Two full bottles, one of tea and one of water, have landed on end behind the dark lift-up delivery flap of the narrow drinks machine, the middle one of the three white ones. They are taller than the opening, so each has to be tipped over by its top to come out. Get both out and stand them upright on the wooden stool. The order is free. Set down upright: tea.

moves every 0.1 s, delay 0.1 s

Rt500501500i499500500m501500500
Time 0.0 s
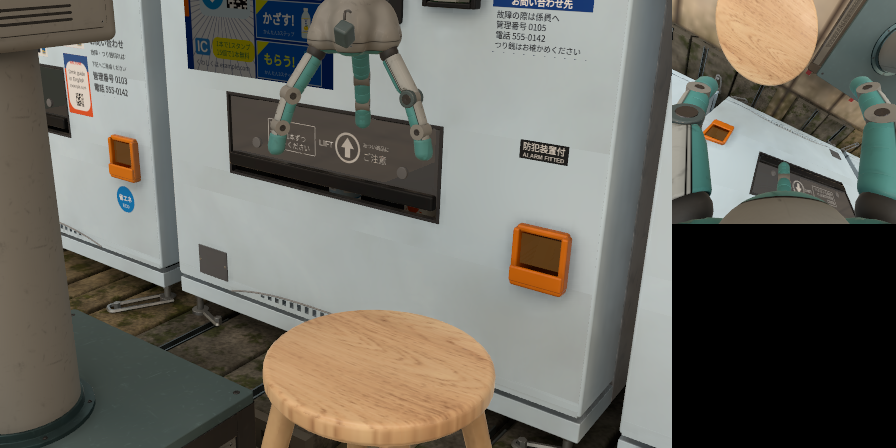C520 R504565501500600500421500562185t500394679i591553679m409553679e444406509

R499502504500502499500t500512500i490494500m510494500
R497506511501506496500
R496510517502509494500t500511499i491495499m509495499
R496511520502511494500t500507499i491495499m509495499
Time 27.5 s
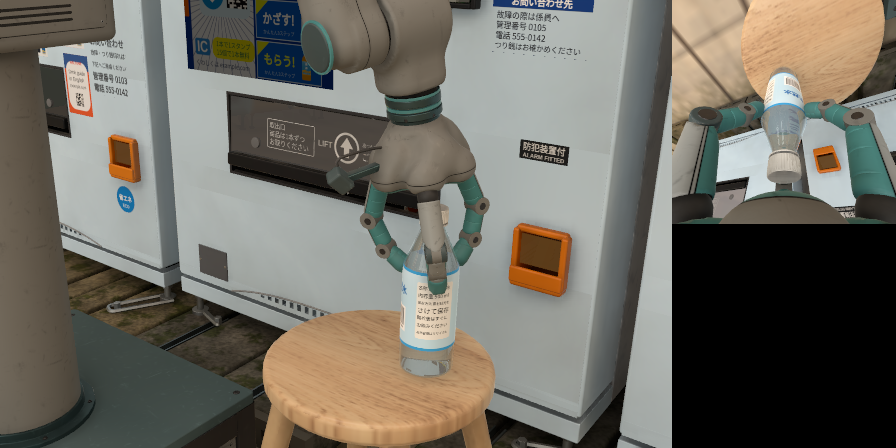C520 R526594462515598509500491600059t500460678i534521678m468518678e462431465

R500503500
R499503500
R499503500
R500498500
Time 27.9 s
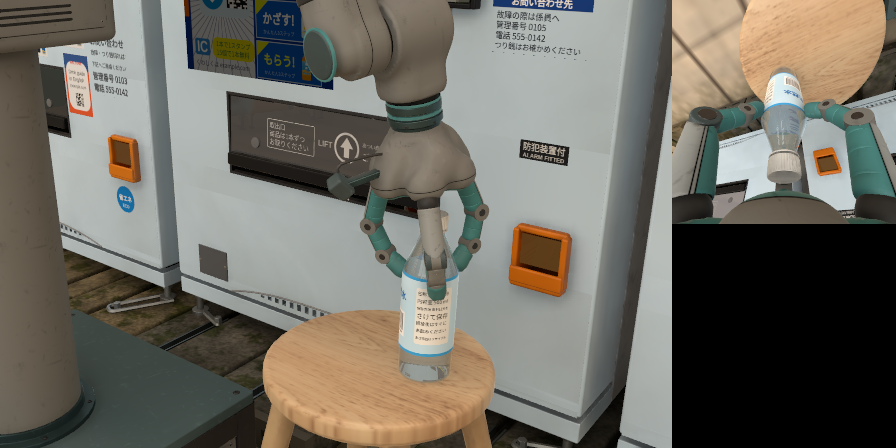C520 R526596462515598509500491600059t500460678i534521678m468518678e462433464

hold
hold
hold
hold
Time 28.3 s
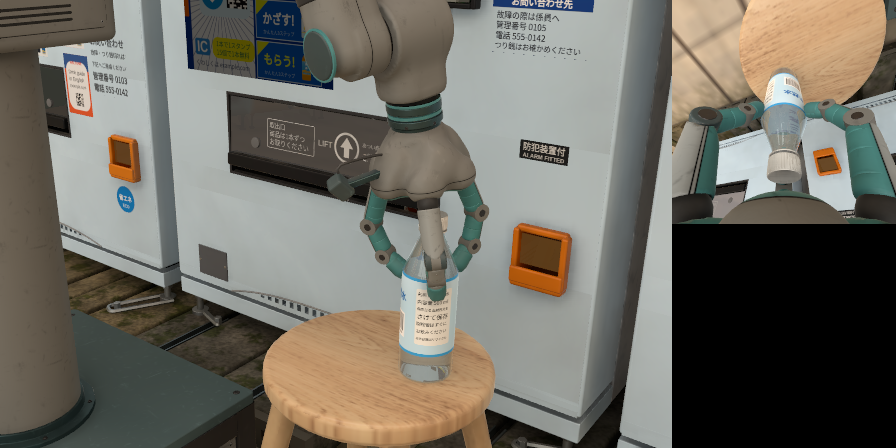C520 R526596462515598509500491600059t500460678i534521678m469518678e462433464

hold
Rt500526489i469483485m531482482
R500500500t500513496i484491494m516491493
R500501500t500499500i499500500m500500501
Rt500498500i502501500m498501500
Rt500496500i503502500m497502500
R499502501t500489500i510506500m487508500
Rt500480499i518510500m479512500
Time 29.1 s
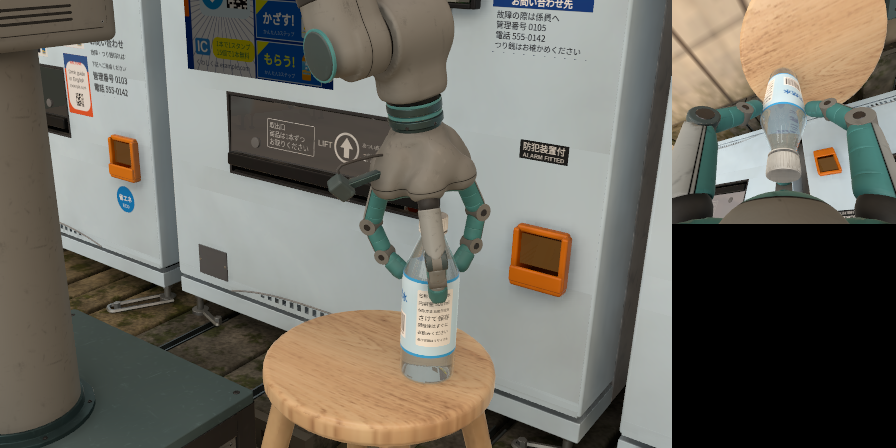C520 R527596462515598509500491600065t500456679i537522678m466519678e462433464

R499500500t500484499i514507500m484510500
R500497500t500493500i508504500m491505500
R500491500
R500485500t500502501i500500501
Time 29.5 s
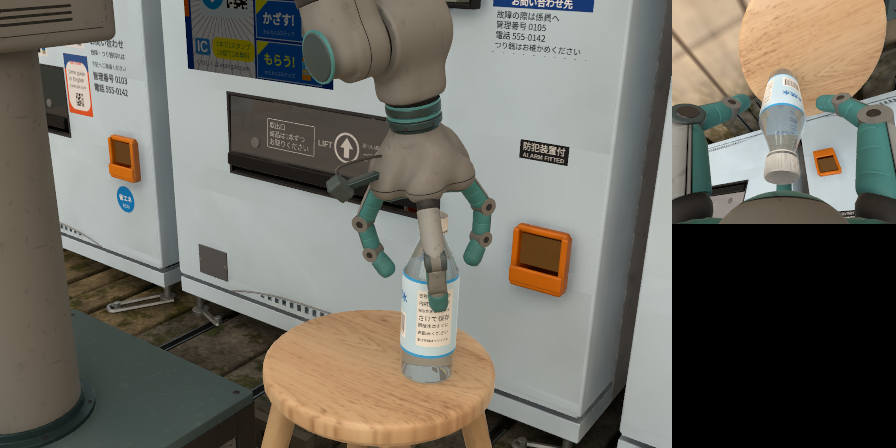C520 R526596462515598509500491600101t500438678i552530678m449530678e462433464

R499478499
R498471498
R496464497
R494461496
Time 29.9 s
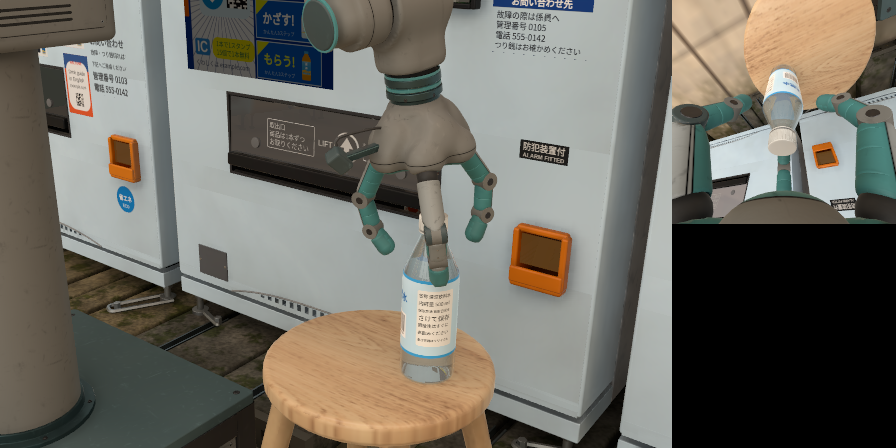C520 R526586462515598509500491600101t500440679i552530679m448530679e459426465

R496474497
R498491499
hold
hold
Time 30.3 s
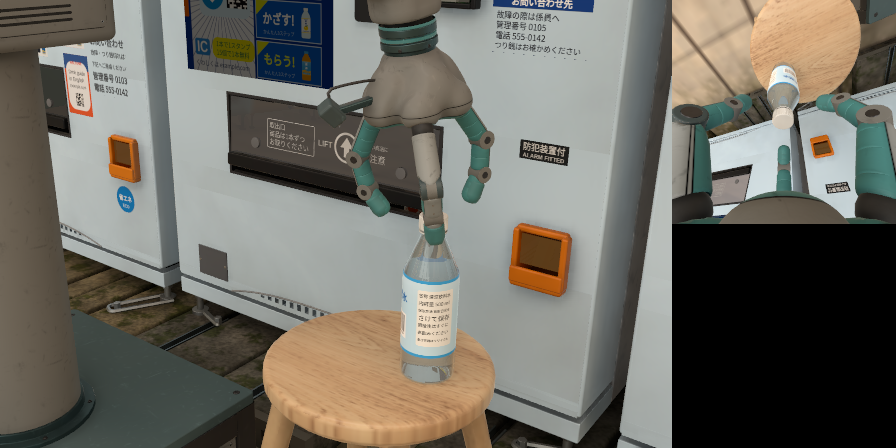C520 R524575461515598509500491600100t500440679i552530679m448530679e454417467

R496488524502501498500
R492478546504501496500
R491481546505501496500
R492490535505502496500
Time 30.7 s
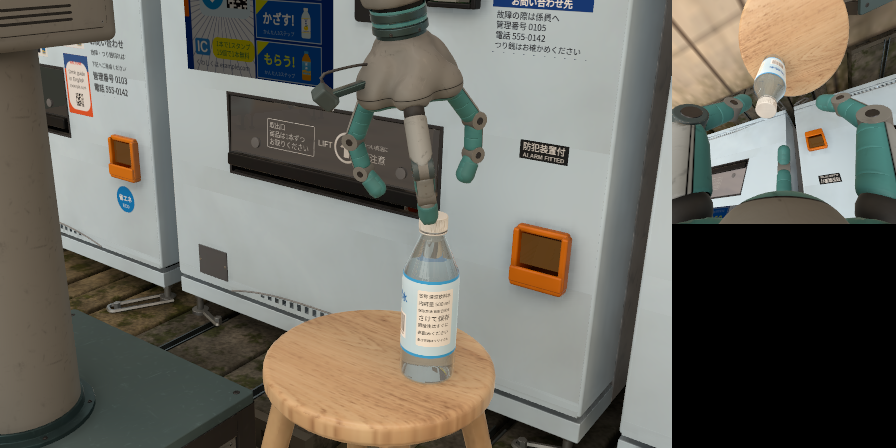C520 R523571470518598512501488599100t500440679i552530679m448530679e451412472

R494494530505502496500
R494495528505501496500
R495498525505501496500
R495501522504502495500
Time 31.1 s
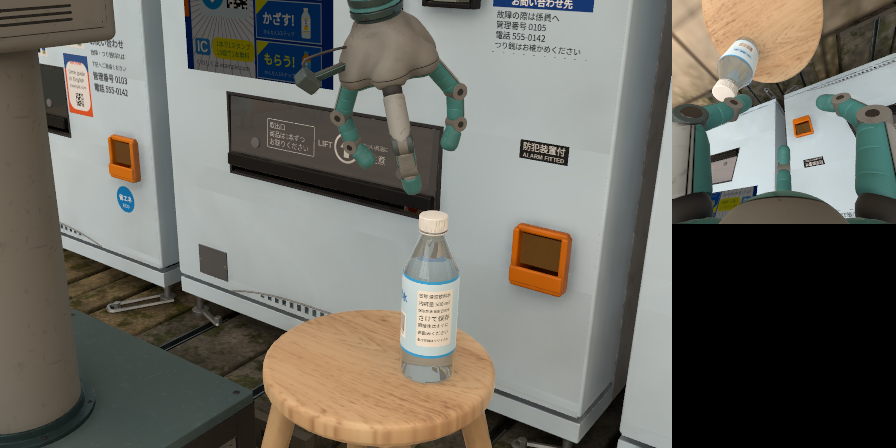C520 R520567485524595519502480598100t500440679i552530679m448530679e449406481

R495502521504502495500e495502518
R495502522505502496500
R495503524505502495500
R494507526506502494500
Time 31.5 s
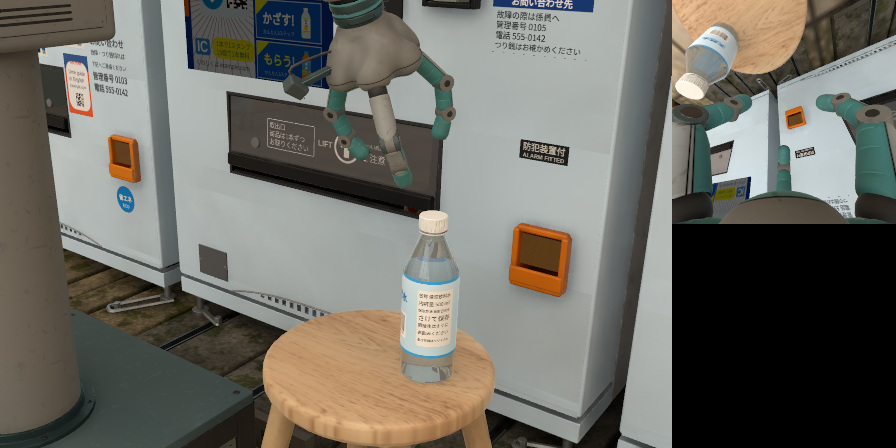C520 R518568494530592525503473596100t500440679i552530679m448530679e448406488

R495510527508503492500
R494513528510504491500
R494513528510504491500
R492519535512504489500
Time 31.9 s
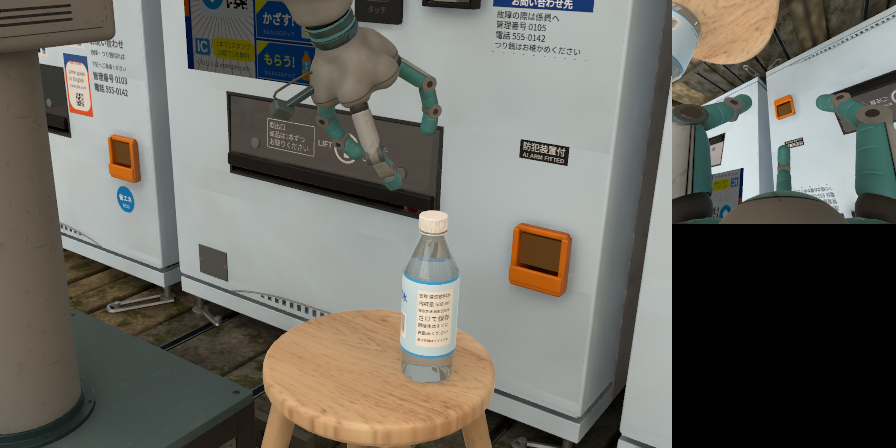C520 R516572507542584534503462592100t500440679i552530679m448530679e449411495

R490527546516506485500
R488532551517507484500
R488532551516506485500
R488530549515505486500
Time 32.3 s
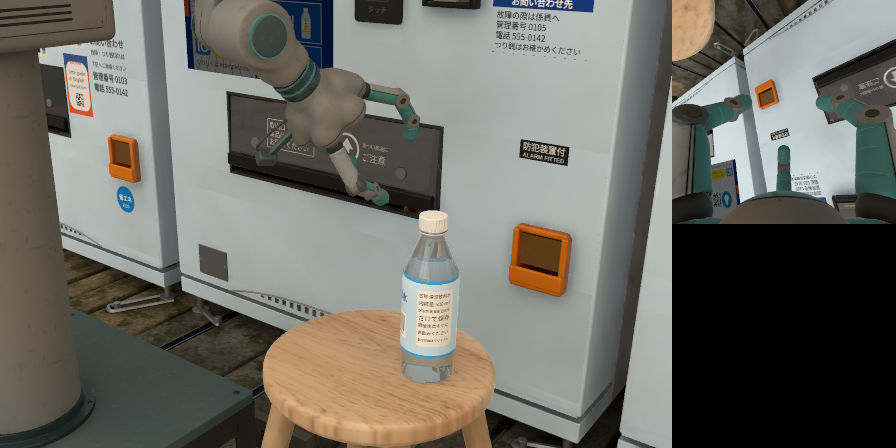C520 R513582526559566546501443582100t500440679i552530679m448530679e457429507

R486530546513505487500
R486530544512504489500
R487530543512504490500
R488529541511504490500
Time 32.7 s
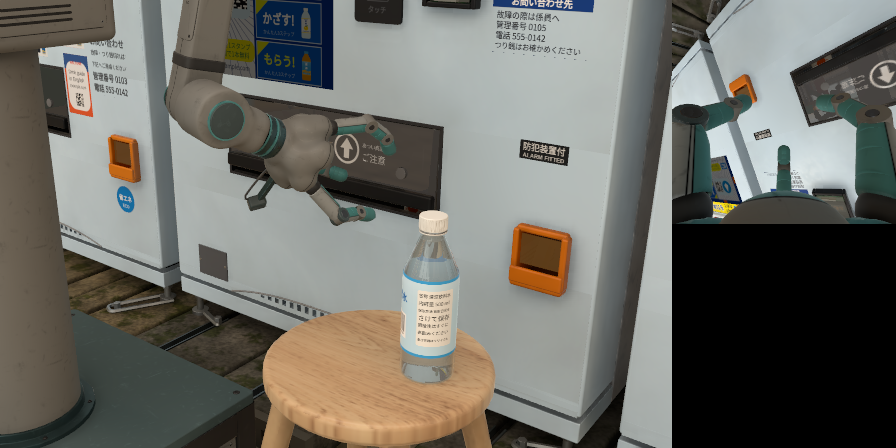C520 R508594546573544552494428570100t500440679i552530679m448530679e460457529

R488529539510503491500
R490529538510503491500
R493528536510503492500
R496527534509503493500
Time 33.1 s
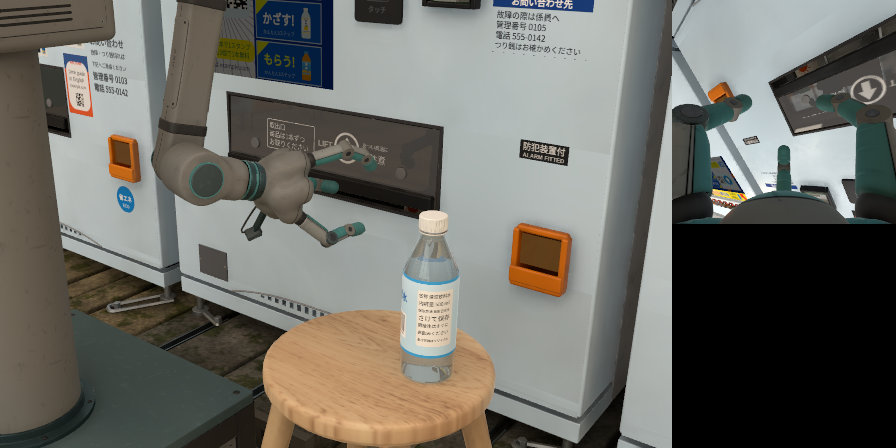C520 R504606563581524553486420558100t500440679i552530679m448530679e448484548

R502525530509503493500
R509522525508503493500
R516518519507503494500
R522515514506502495500
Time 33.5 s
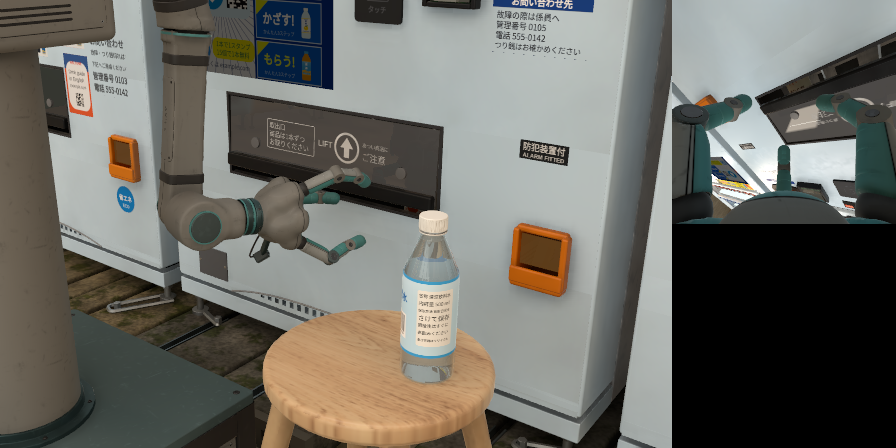C520 R505616575585507552478415548100t500440679i552530679m448530679e436506554

R517510507503501497500
hold
hold
hold
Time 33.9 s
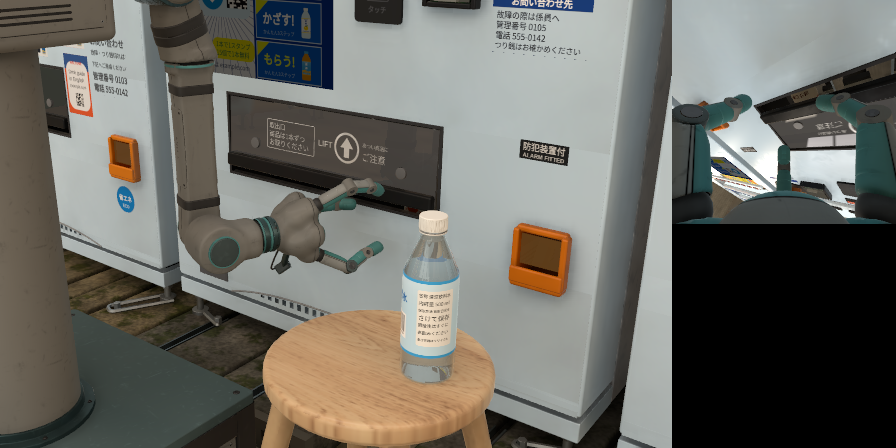C520 R511620579587499550474414543100t500440679i552530679m448530679e434515551

R506500507
R511500514
R513499516
R511500514
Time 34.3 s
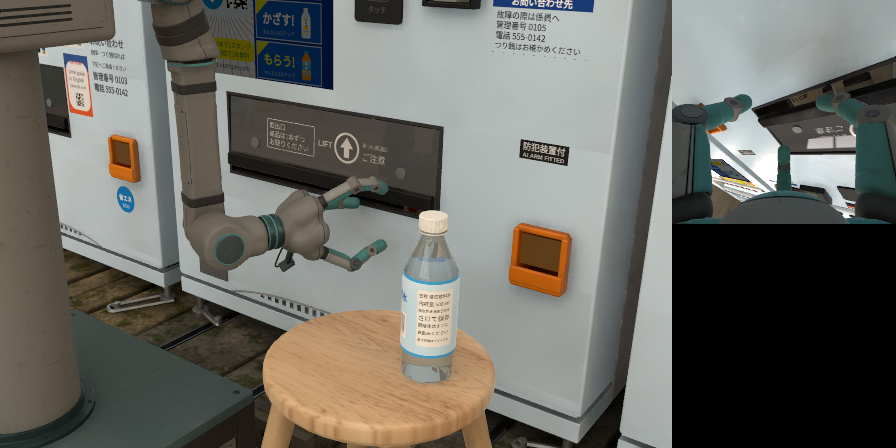C520 R514620582587500550475414543100t500440679i552530679m448530679e435515552

R510499513
R509497512
R507488509501500499500
R505479506502500498500
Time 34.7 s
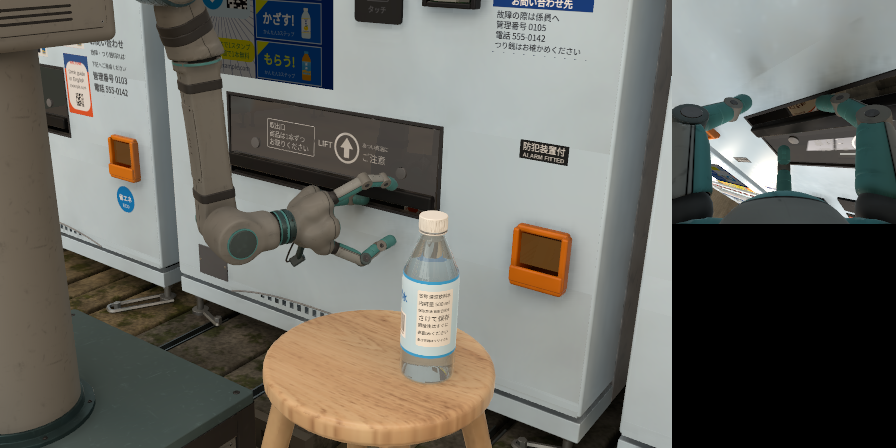C520 R518620588587500550475414544100t500440679i551529679m448530679e435516553

R503473503503500497500
R503471503504501497500i497508500
R500476499i493515501
R498482496i490521502
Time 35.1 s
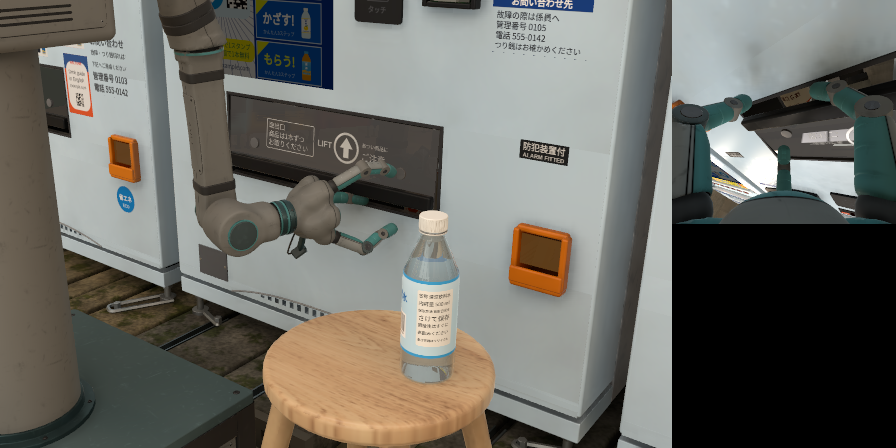C520 R517614587586497551471416545102t500440679i562510677m448530679e436511554

R496490493i487527502
R494498491507501503500i486529502
R493507489511500506500i486529501
R492512488515499510500i487527501
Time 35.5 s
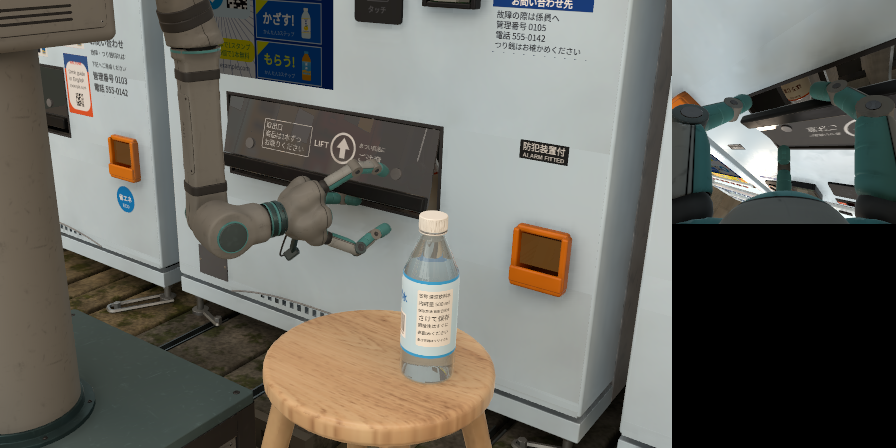C520 R513614582586497551470416545101t500440679i559515677m448530679e436511553

R488508485519498512500i490523500
R484501481521499513500i491522499
R482495481521499514500i493519499
R484490483521499514500
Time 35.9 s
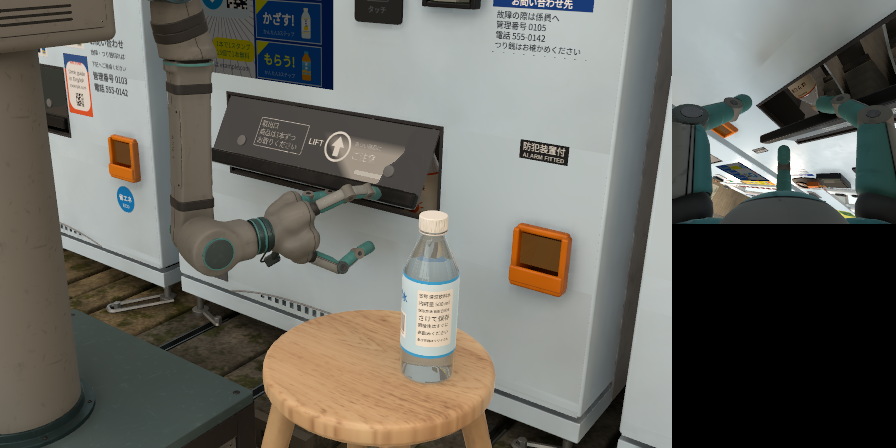C520 R507619575585499553483404524100t500440679i549532678m448530679e435514550

R487485486520498512500i495514499
R489481488517496509500i498510500
R494477490513493504500i499506500
R498475492510490500500i501501501
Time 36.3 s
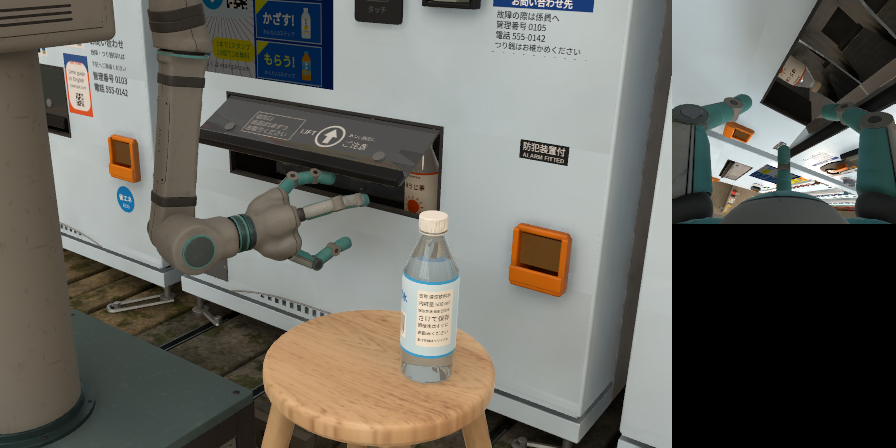C520 R500613568583499556500400498103t500440679i544546677m448530679e438509548

R501474496508488496500i502498501
R503473499507487494500i502496501
R507472503505488493500i503496501
R510474508503490492500i503496500
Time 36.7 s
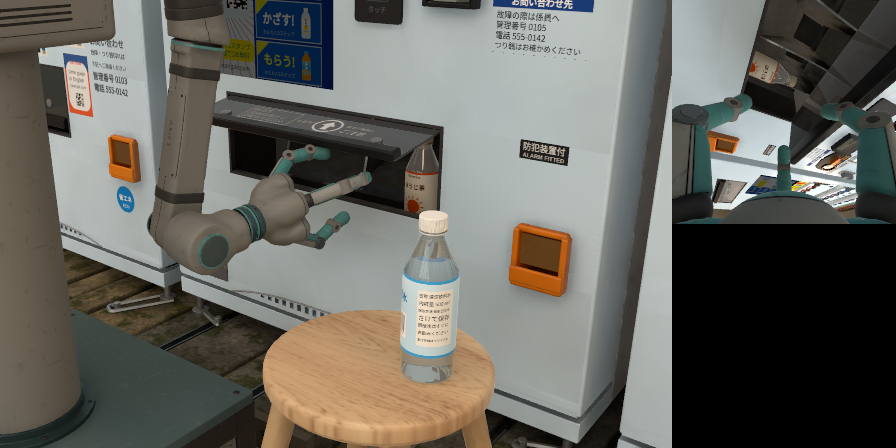C520 R500602567572488568497401485102t500440679i545543679m448530679e447504537

R517483518500492493500i503496500
R523493527498494496500i503496500
R527498533498497497500i503497500
R527499535499499498500i503496500
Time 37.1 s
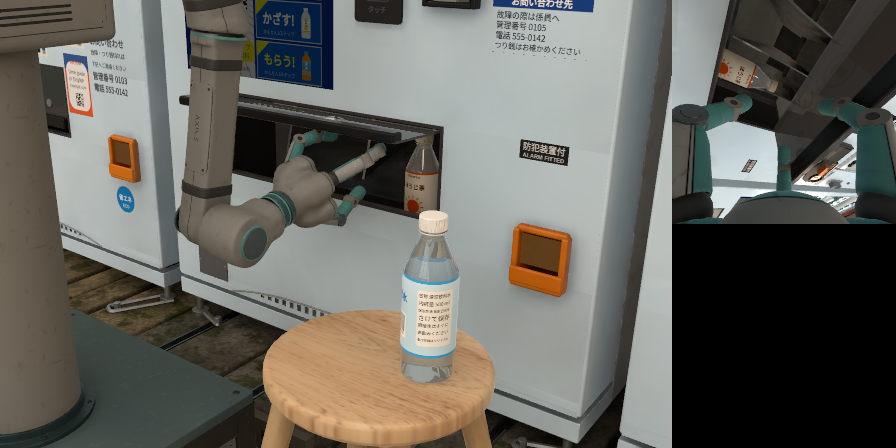C520 R507594575562481576490402484101t500440679i549535679m448530679e452501533

R525499532498500501500i504496500
R522501528495500504500i503497500
R516505520491500508500
R510507512488501510500
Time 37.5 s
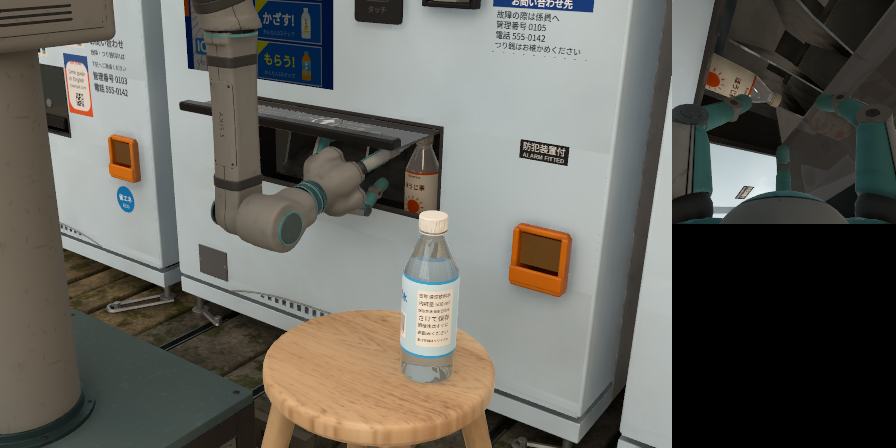C520 R517595589560483578490401487100t500440679i552529679m448528679e451502538

R504506505490500507500i500501500
R501502502i499501500
hold
hold
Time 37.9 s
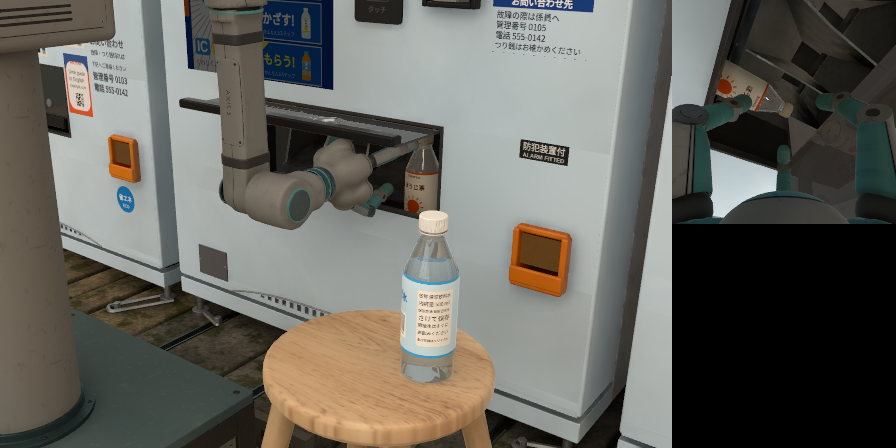C520 R520598592561497579498400498100t500440679i553529679m448530679e453495540

Rt500513500i488493500m512493500
R500500500t500508504
Rt500512503i489494500
Rt500523496
Rt500531489
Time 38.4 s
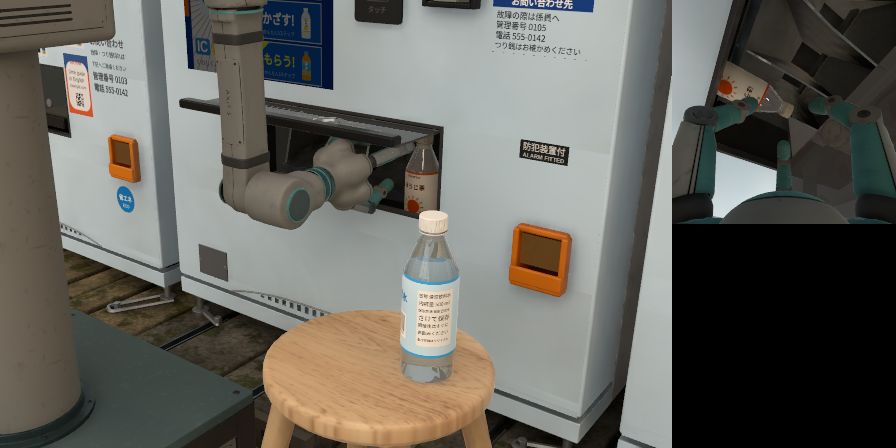C520 R520598592561497579498400498078t500449682i542524679m459524679e453495540

Rt500530487
Rt500525487
Rt500521489
Rt500518490
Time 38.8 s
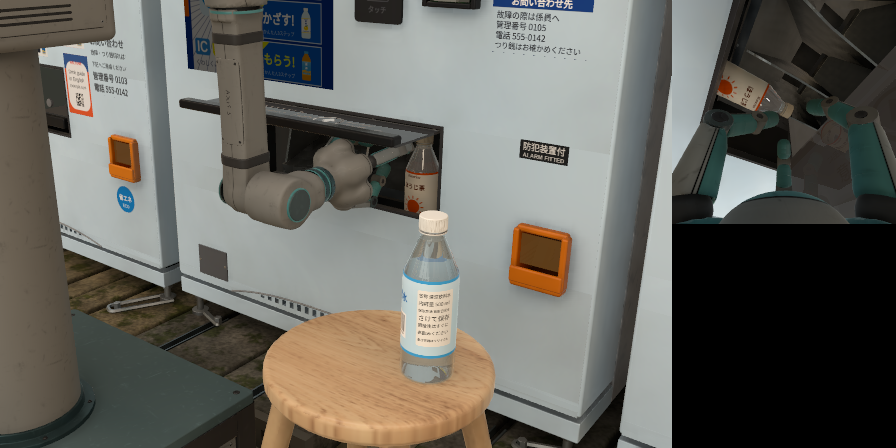C520 R520598592561497579498400498052t500485669i540523679m460523679e453495540

Rt500517490
Rt500516490
Rt500515490
R501500501499501501500t500515484
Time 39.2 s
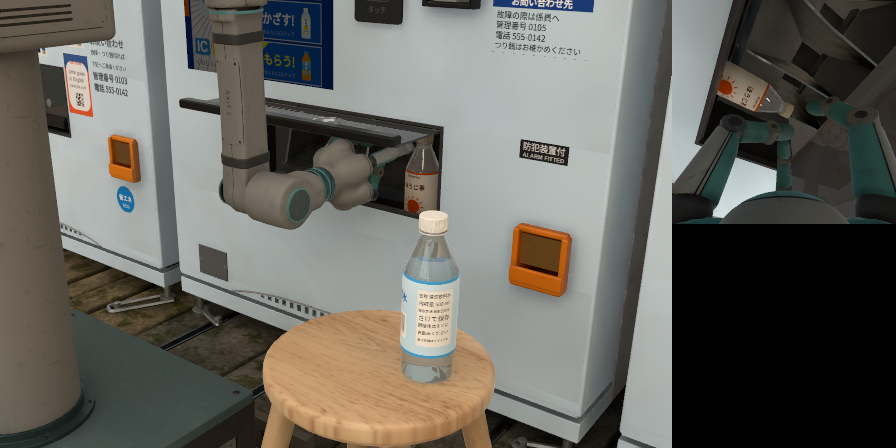C520 R520598592561497579498400498047t500508657i540523679m460523679e453495540

R508501507499506501500t500516482
R515502513499510501500t500516481
R519503516499512501500t500511485
R518503515498512502500t500506490
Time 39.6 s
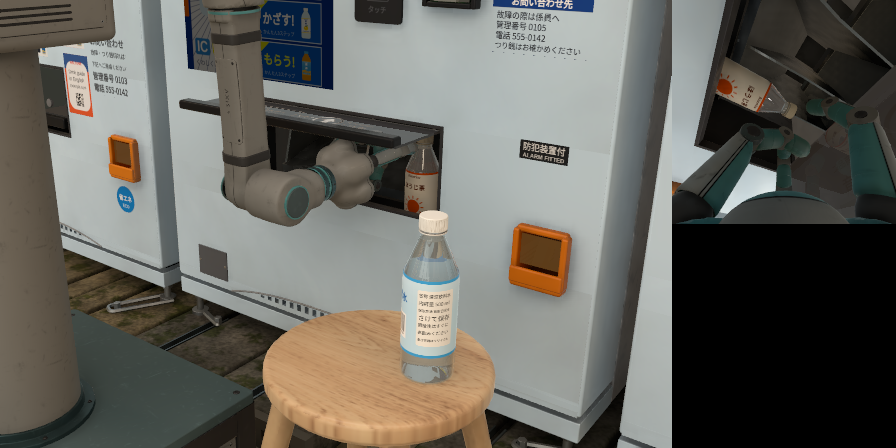C520 R524598594567498574499400498060t500527637i540523679m460523679e450496544

R511501510498508502500t500502494
Rt500501495
Rt500500495
R501499501t500500495
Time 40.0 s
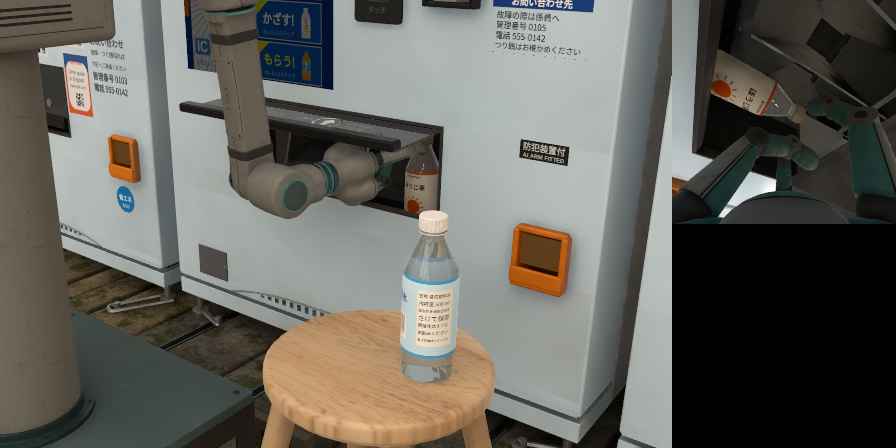C520 R529599598575499567499400499064t500533626i540523679m460523679e447497549

R502500501
R508500503499501501500
R514500505
R516500509499501501500t500501501
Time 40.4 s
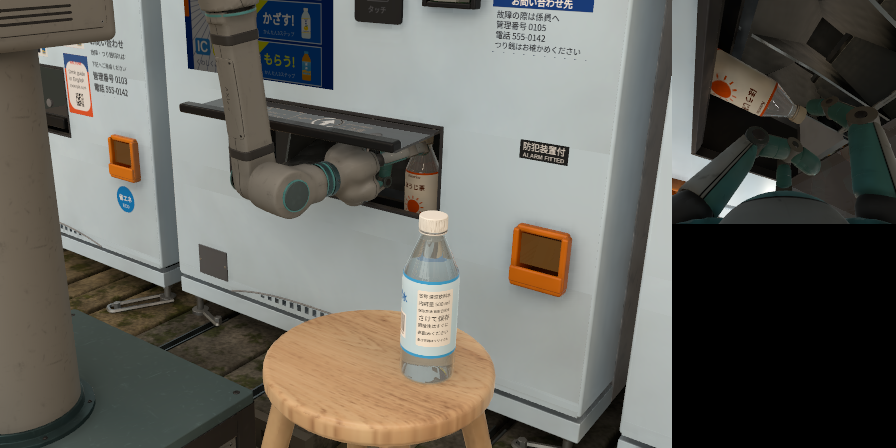C520 R530600599575499566499400499064t500533621i540523679m460523679e447497549

R514501513t500501502
R515499518t500501502
R515499519
R510498512
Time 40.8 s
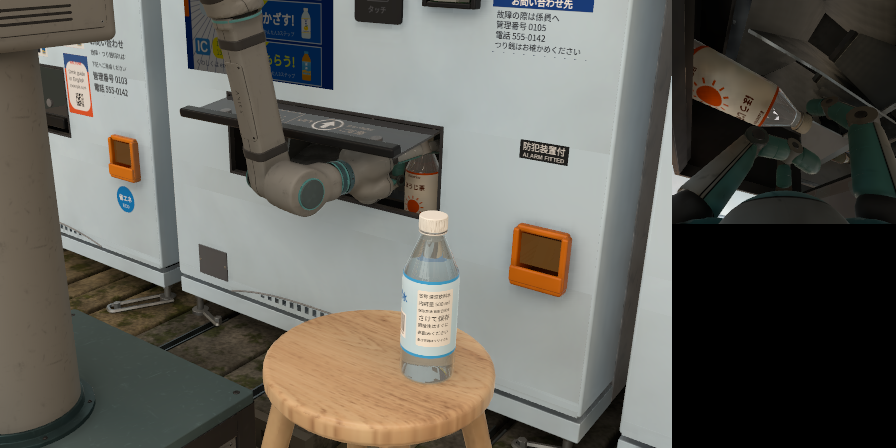C520 R536600604575498566499400499065t500534623i540523679m460523679e447501550

R503499504
hold
hold
Ri490494500m510495500
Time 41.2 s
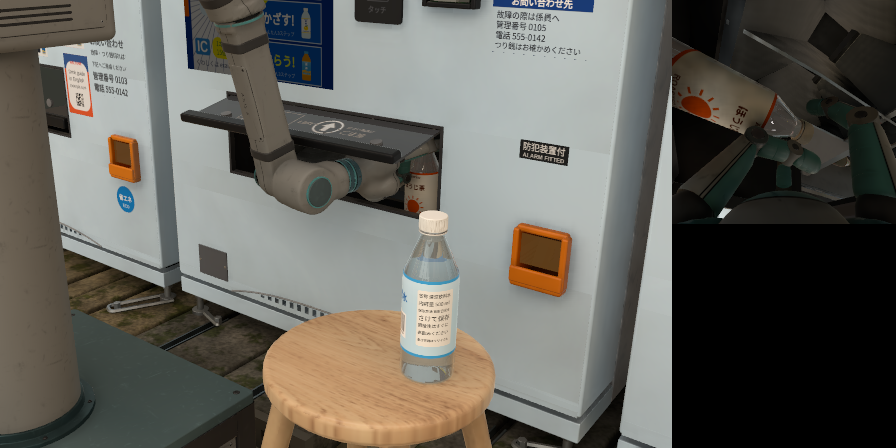C520 R539600607575498566498400498065t500535623i540523679m460523679e447502550

Ri493496502m507496502
Ri487493497m512493498
R501499501i486492495m514492496
Ri485491494m515492494
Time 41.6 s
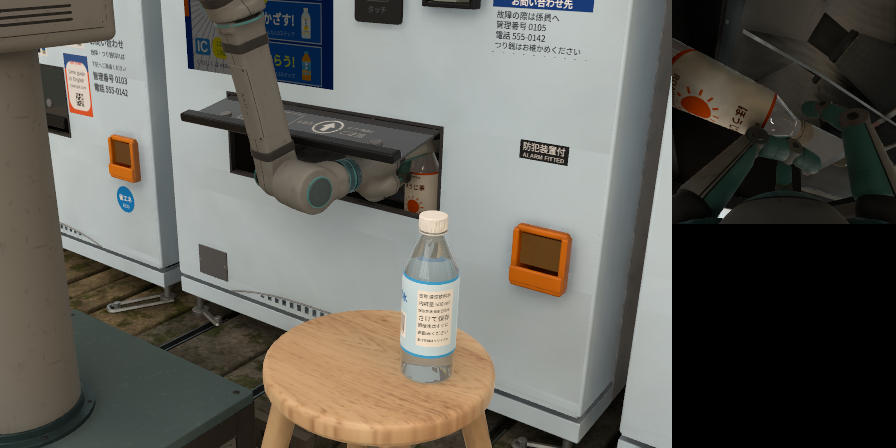C520 R539600607575497566498400498053t500535623i532518680m468519680e447502550

Ri488493496m513493496
Ri488493496m513493495
Ri487494495m514494494
hold
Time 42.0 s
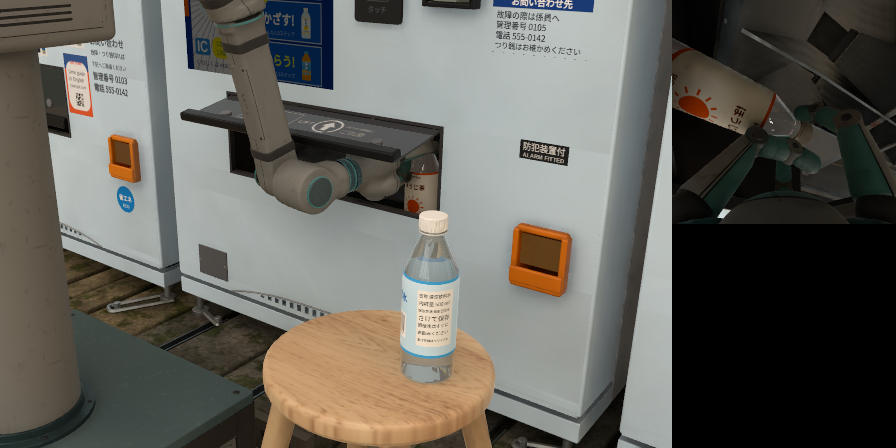C520 R539600607575497566498400498040t500535623i524512677m475513677e447502550

Ri487496495
hold
hold
R495500495
R490499489
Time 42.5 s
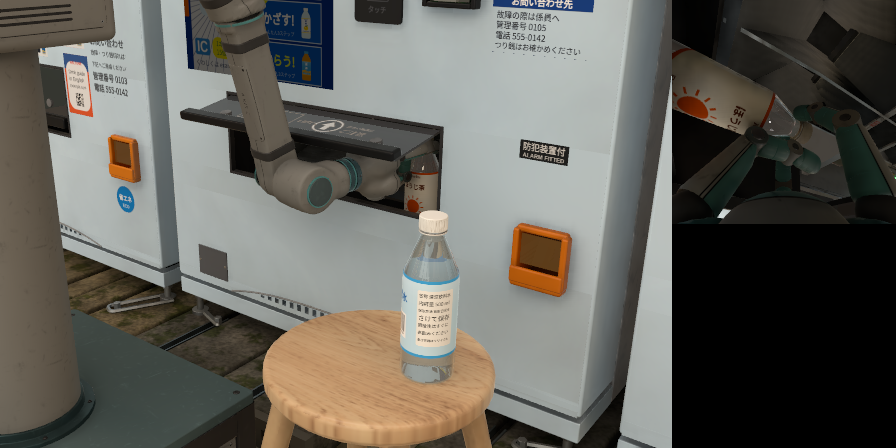C520 R539599607575497566498400498040t500535623i524512677m475512677e447502550

R487499486
R486500484
R486501484
R486502484
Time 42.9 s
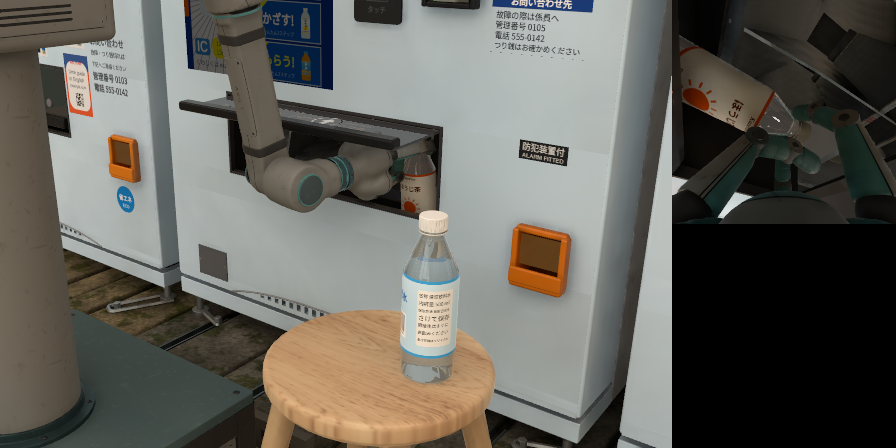C520 R535598602575498566499400499039t500535623i523511677m475511677e447498550

R486503484
R486503485
R486504486
R487505486
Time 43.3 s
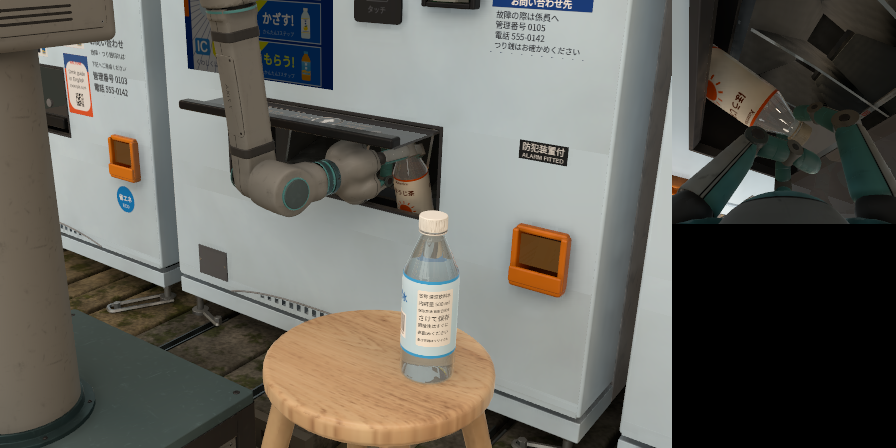C520 R529599596576499565499400499039t500535623i523512678m475512677e447496549

R487508486
R488510487
R491513490
R494515493
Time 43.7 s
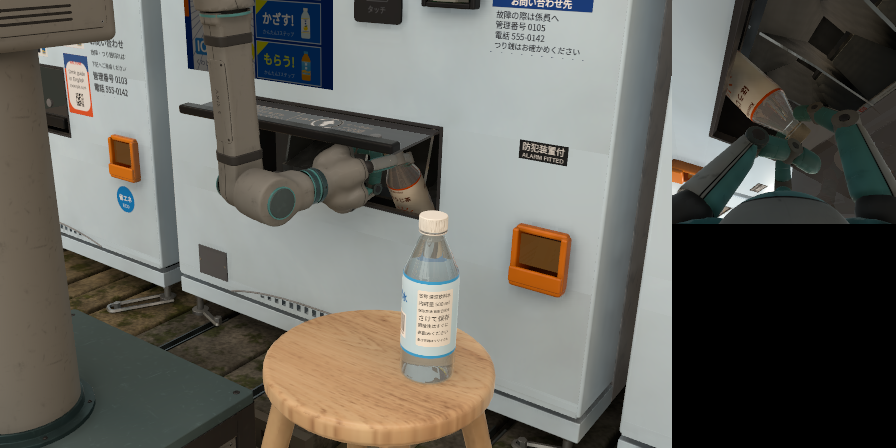C520 R524601591576500566500400500039t500535623i523512678m476511677e447497548

R497517497
R500516500
R501509501
R500503500
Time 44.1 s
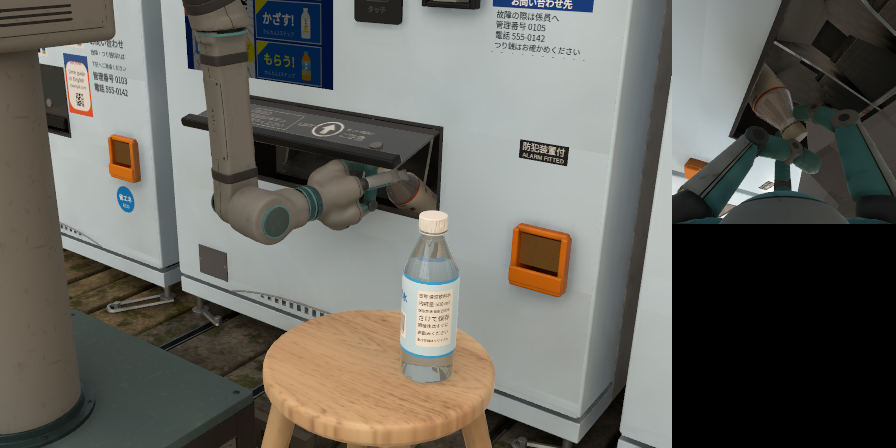C520 R522608589575499566500400500038t500535623i523511677m477510677e446504546

hold
hold
Ri507504499m493504499
hold
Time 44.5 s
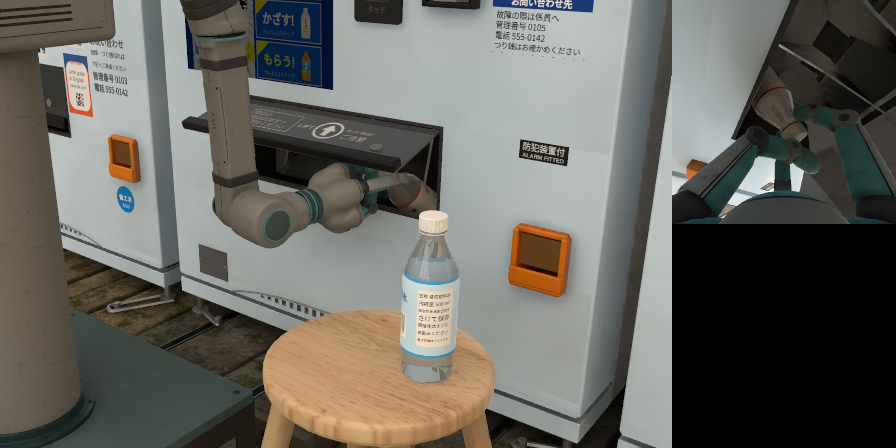C520 R523609589575499566500400500038t500535623i524511678m477510676e445505546

Ri507504499m493504499
Rt500500499i508505499m492505499
Ri511508502m489508502
Rt500500501i512509502m487510503
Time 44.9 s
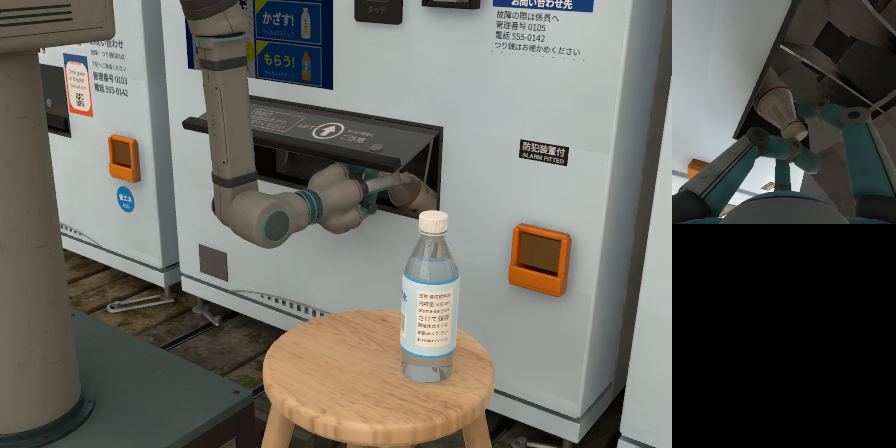C520 R522609589576500566500400500051t500535622i532516676m468515675e445505546

Rt500500501i512509502m487510503
Rm492507502
Ri505503501
hold
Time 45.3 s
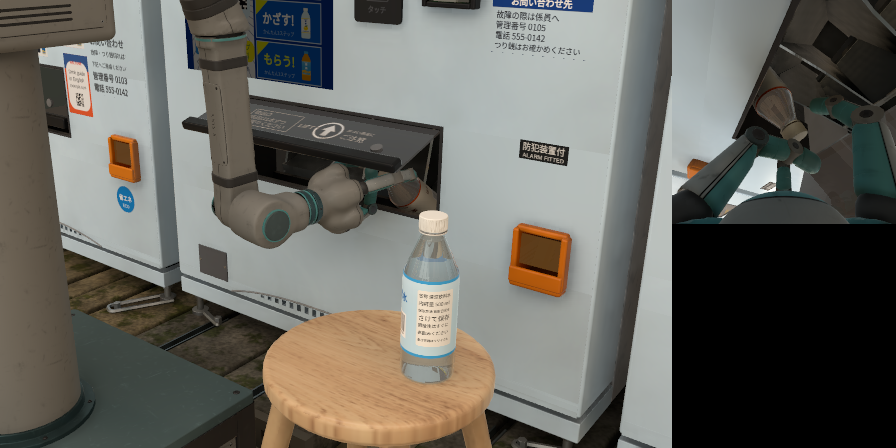C520 R522609589576500566500400500073t500535623i544526678m455526678e445505546

hold
hold
R492498491492497496500
R484496482484495490500
R484495482479494486500
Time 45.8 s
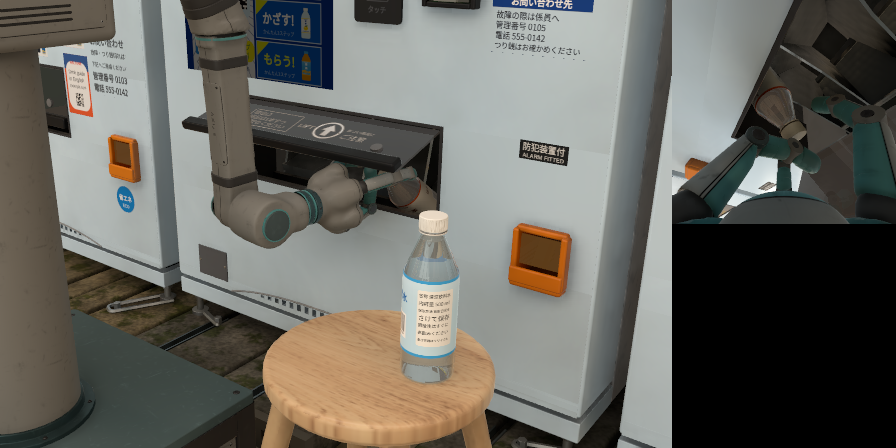C520 R521609588574500567497400504074t500535623i546526679m454526679e446504545

R488494487477494483500
R490495489474494480500
R492496491472494476500m499502501
R495495494469494472500m499503501
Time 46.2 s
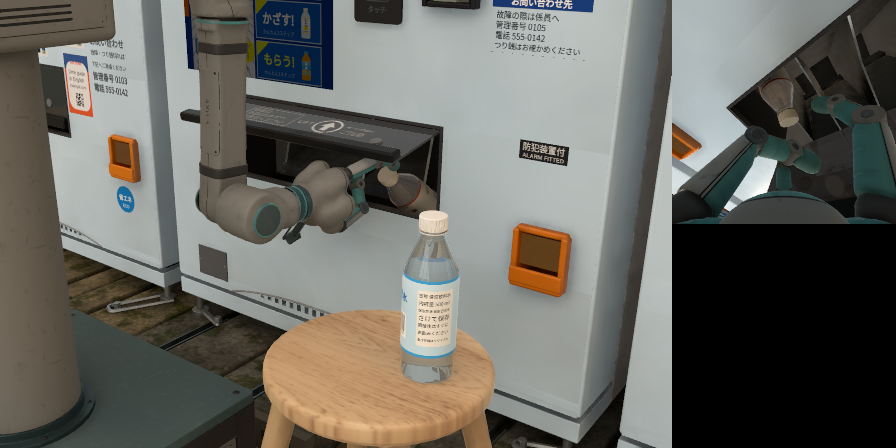C520 R515607581569507572471411536074t500535623i546526679m454526679e450497540

R496496496468494470500m498504501
R498497499479496480500m499504500
R499499499492499492500
Rm499501498
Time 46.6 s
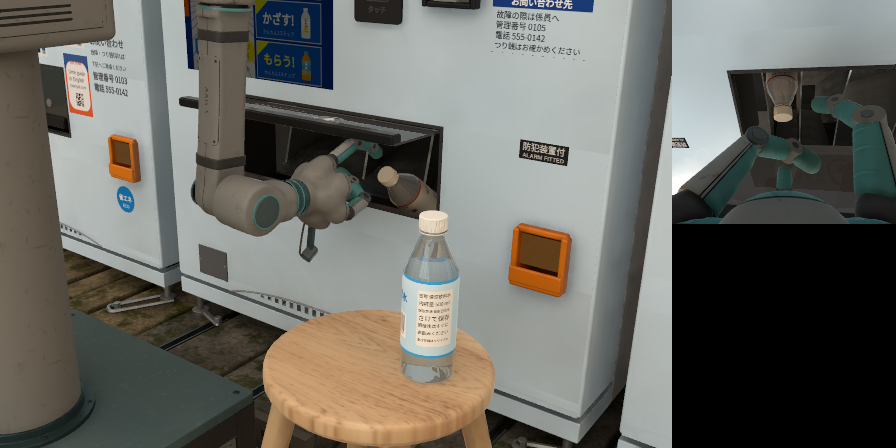C520 R513606580567511574440449562075t500535623i546526679m454528680e452492538

Rm499499498
Rt500490517i486492500m513490500
R501499500500501501500t500454546i496498500m505495501
R501499500499502502500t500417552i500501500m501497501
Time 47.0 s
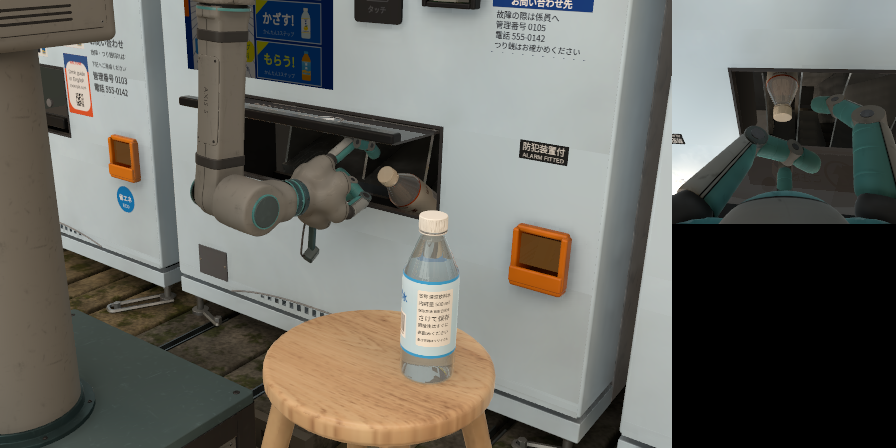C520 R513606580567510573439451562071t500533626i544525679m456526678e452493538

R502499502498502502500t500432536m495502500
R503499503497501503500t500458513m493503500
R507500507496500504500t500483503i502501500m494503500
R510501510496500504500t500492501m495503500
